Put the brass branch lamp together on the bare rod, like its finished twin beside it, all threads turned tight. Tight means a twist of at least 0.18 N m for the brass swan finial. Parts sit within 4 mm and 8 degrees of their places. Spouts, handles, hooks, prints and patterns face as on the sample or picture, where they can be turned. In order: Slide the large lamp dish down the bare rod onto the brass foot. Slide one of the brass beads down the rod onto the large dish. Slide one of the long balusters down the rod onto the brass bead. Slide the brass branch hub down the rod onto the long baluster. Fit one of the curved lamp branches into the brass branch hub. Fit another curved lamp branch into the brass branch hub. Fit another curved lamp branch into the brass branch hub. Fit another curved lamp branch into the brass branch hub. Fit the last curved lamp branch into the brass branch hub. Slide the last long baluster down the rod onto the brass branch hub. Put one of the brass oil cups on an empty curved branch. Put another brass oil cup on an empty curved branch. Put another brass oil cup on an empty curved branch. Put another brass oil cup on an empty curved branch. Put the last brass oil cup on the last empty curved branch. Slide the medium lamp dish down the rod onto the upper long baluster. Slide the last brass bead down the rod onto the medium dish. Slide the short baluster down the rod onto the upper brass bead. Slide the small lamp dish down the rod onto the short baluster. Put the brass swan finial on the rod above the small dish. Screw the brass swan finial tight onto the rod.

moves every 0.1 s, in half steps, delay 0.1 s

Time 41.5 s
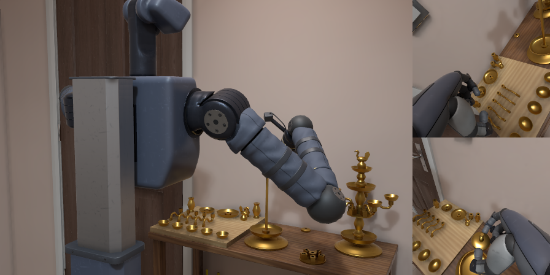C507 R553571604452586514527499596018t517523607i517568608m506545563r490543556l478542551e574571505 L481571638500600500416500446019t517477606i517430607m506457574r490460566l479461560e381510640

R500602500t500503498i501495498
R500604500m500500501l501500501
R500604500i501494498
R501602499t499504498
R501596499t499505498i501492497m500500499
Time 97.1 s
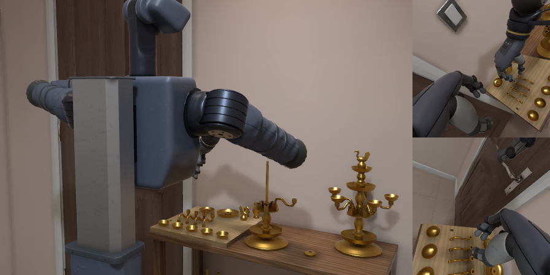C507 R489582643491600500445495583019t515530625i524564625m507564626r490540566l479539559e565548567 L458546650500600500416500446047t515484624i524422626m507423625r490460566l478461559e358505625

R463604534500458500500
R469600531499460501500
R474588528500464503500
R482570521501472501500
R490544513500482500500
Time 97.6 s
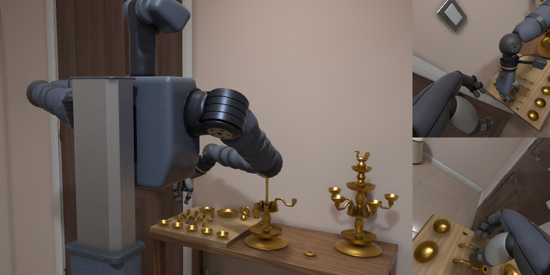C507 R479609651490599495418495557019t515530625i524564625m507564626r490540566l479539559e549557574 L458547650500600500416500446047t515484624i524422626m507423625r490460566l478461559e358505625

R494524506500490500500
hold
hold
hold
hold
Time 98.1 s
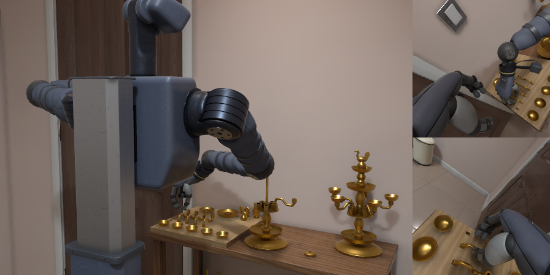C507 R478613652491599495415495552019t515530625i524564625m507564626r490540566l479539559e543559576 L458546650500600500416500446047t515484624i524422626m507423625r490460566l478461559e358506625

R501508499501500499500
R501518499
R501526499
R500530500
R500524500
R501516499
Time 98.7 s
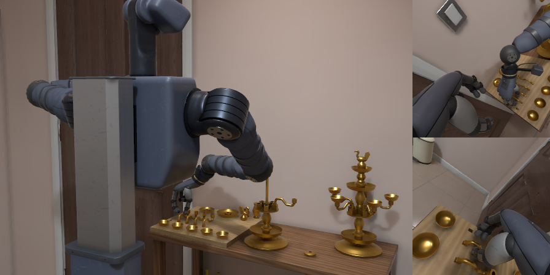C507 R478618652491600495415495552019t515530625i524564625m507564626r490540566l479539559e541561575 L458546650500600500416500446047t515484624i524422626m507423625r490460566l478461559e358506625

R500508500
hold
R500500500
Rt500506500i500495500m500495500
Rt500507500m500494500
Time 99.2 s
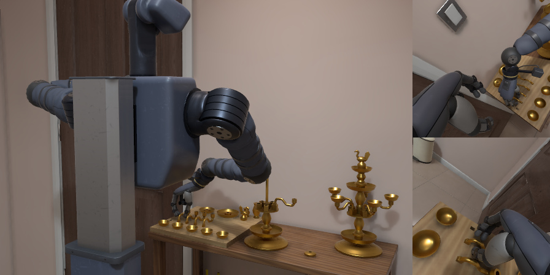C507 R478621652491600495415495552019t515530625i524563625m507564626r490540566l479539559e540562575 L458546650500600500416500446047t515484624i524422626m507423625r490460566l478461559e358506625

Rt500507500i500494500m500494500
Rt500506500i500494500m500494500
Rt500506500i500494500m500494500
Rt500503499i499498499m500498499
Rt501510496i498497498m499497497r500500499
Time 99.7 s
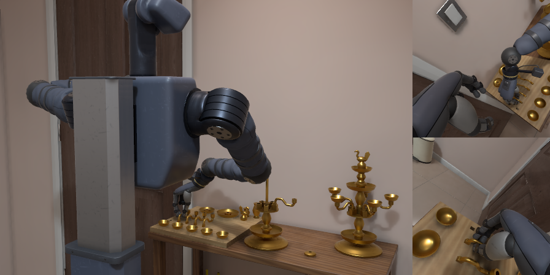C507 R478621652491600496415495552004t515536626i525556626m507556627r490540566l479539559e540562575 L458546650500600500416500446047t515484624i524422626m507423625r490460566l478461559e358506625

Rt502516494i498494497m499494496r500500497l500500497
Rt502518493i498492497m499492496
Rr500500497
Rr500500497l501501498
Ri499491497m499491496r500500497l501501498
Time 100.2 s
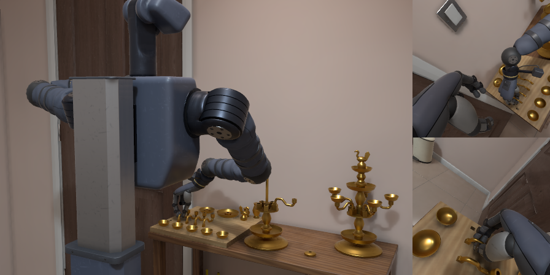C507 R478621652491600495415495552003t515539624i523557625m506556626r490540563l479539556e540562575 L458546650500600500416500446047t515484624i524422626m507423625r490460566l478461559e358506625

Rr500500497l501501498
Rt501516494r500500497l500500498
hold
Rm500492496r500501498l500500498
R501496501
hold
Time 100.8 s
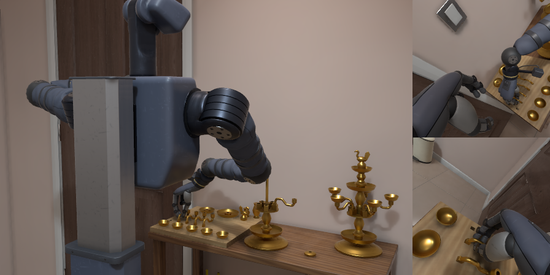C507 R478621652491600495415495552003t515538624i524556626m506556625r491540558l479540553e540562575 L458546650500600500416500446047t515484624i524422626m507423625r490460566l478461559e358506625

Rr499501499l500501499
hold
hold
R500496497504500499500r500501499
R500494497506500497500e514492497
R500488497
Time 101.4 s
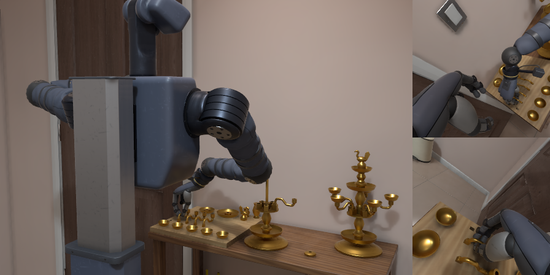C507 R478620652492600497415495552002t515538624i524556625m506556625r490542556l478541551e541562575 L458546650500600500416500446047t515484624i524422626m507423625r490460566l478461559e358506625

R499484499501500499500
R499482499
R500478500
R501468499
R501456496
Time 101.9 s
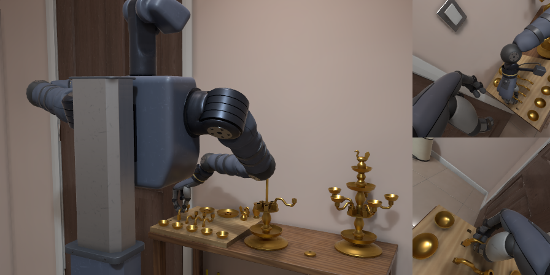C507 R478615652493600498415495552002t515538624i524556625m506556625r490542556l478541551e543559575 L458547650500600500416500446047t515484624i524422626m507423625r490460566l478461559e358505625

R506436492500504500500
R513418482500506500500
R531408469500510500500
R554408461500512500500
R578420456500510500500e582464458
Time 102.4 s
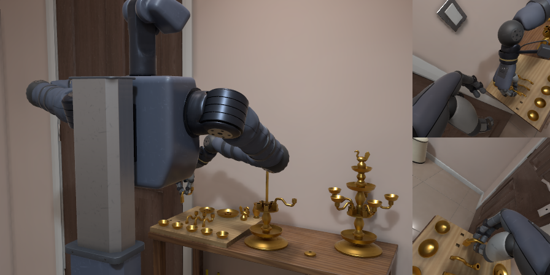C507 R483595647493600499418495557002t515538624i524556625m506556625r490542556l478541551e554553573 L458547650500600500416500446047t515484624i524422626m507423625r490460566l478461559e358505625

R595438456500510500500e582466446
R606456459500510500500
R610468461500508500500
R613476461499508499500
R615480459499508499500
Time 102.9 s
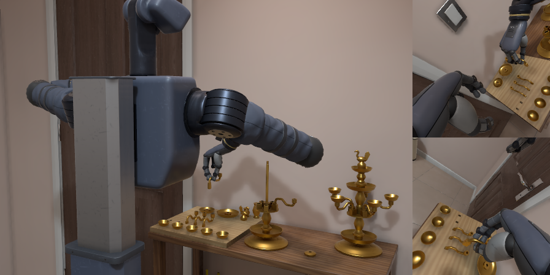C507 R511581636493600501423494564002t515538624i524556625m506556625r490542556l478541551e575546558 L458546650500600500416500446047t515484624i524422626m507423625r490460566l478461559e358505625

R615484459500506500500
R615488456500506500500e544480422
R613490455499508499500e538478422
R612490456499508499500e530480425
R605494452500508500500e524482422
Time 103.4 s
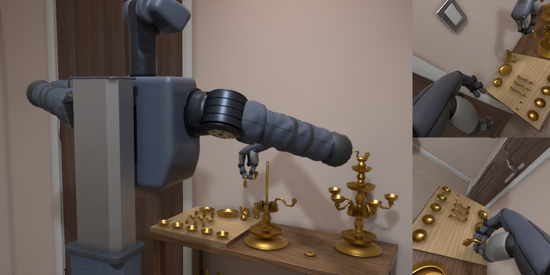C507 R542577624494600502428495570002t515538624i524556625m506556625r490542556l478541551e588541536 L458546650500600500416500446047t515484624i524422626m507423625r490460566l478461559e358506625

R592496448501510499500
R567500453501510499500
R541504462499508499500
R520508477499506499500
R506510492
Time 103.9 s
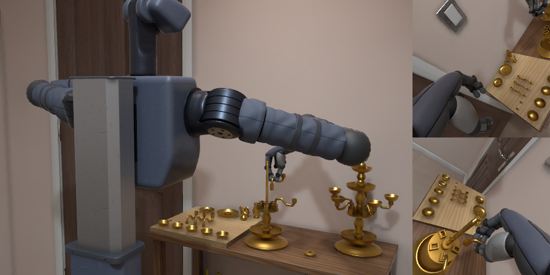C507 R562577612495600503434495575002t515538624i524556625m506556625r490542556l478541551e592537517 L459546649500600500416500446047t515484624i524422626m507423625r490460566l478461559e358505625

hold
hold
hold
hold
R500514497504498504500
R500528497507498507500
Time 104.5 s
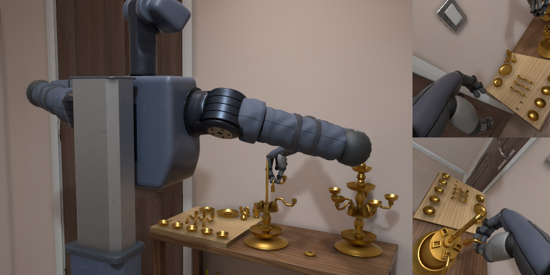C507 R562578611495600503435495576002t515538624i524556625m506556625r490542556l478541551e592537516 L458546650500600500416500446047t515484624i524422626m507423625r490460566l478461559e358505625

R500534497
R501532499503500500500
R500526500
R500518500
hold
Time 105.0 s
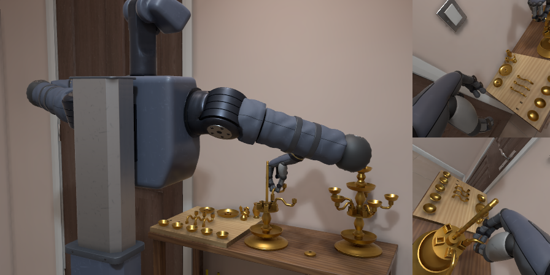C507 R562586611492599506434490575002t515538624i524556625m506556625r490542556l478541551e591540513 L459546650500600500416500446047t515484624i524422626m507423625r490460566l478461559e358505625

R500502500t502516494r500501499
hold
hold
R499508499
R499516499
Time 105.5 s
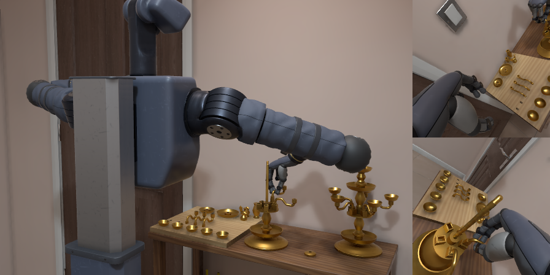C507 R562588611492600506434490575002t515538624i524556625m506556625r490543556l478541551e591541513 L458546650500600500416500446047t515484624i524422626m507423625r490460566l478461559e358505625

R501516499501504501500
R503510497501512501500
R504504490500528500500
R509502483499542499500
R509500480500554500500
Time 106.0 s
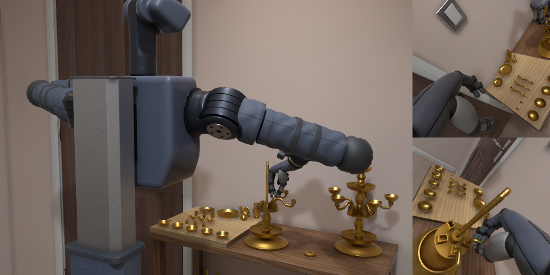C507 R563591610493599508447490584002t515538624i524556625m506556625r490543556l478541551e591541510 L458547650500600500416500446047t515484624i524422626m507423625r490460566l478461559e358505625

R507498476500564500500
R503498475500566500500
R500500475501566501500
R497500477501566501500i498491496
R494500477500568500500
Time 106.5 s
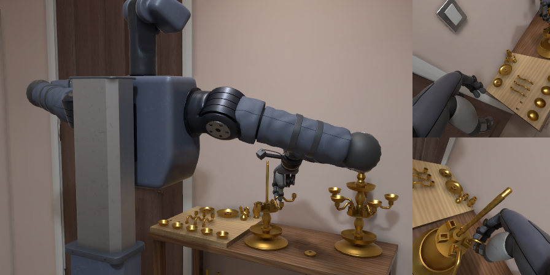C507 R564591603498599510503490599002t515538624i524556625m506556625r490543556l478541551e591537499 L458546650500600500416500446047t515484624i524422626m507423625r490460566l478461559e358505625

R494498480500564500500e494524514
R494498483500556500500e496524521
R494500489500540500500
R494500492499526499500
R497500497499514499500
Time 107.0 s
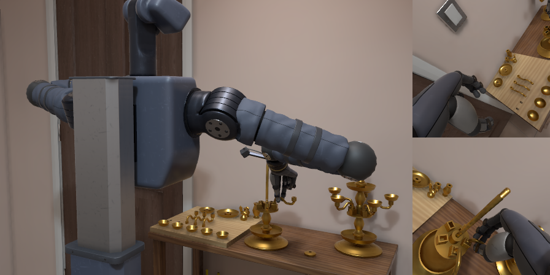C507 R563591599504599510551489585002t514538624i524555625m506556625r490543556l478541551e590544502 L458546650500600500416500446047t515484624i524422626m507423625r490460566l478461559e358505625

R499500499
hold
hold
hold
hold
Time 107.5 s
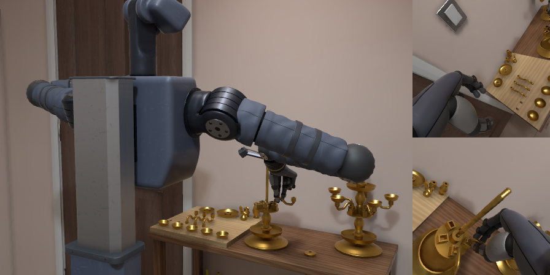C507 R563591598504599510553489584002t514538624i524555625m506556625r490543556l478541551e589545503 L458546650500600500416500446047t515484624i524422626m507423625r490460566l478461559e358505625

hold
R499500501
hold
hold
Rt503514495i498493497m499494497
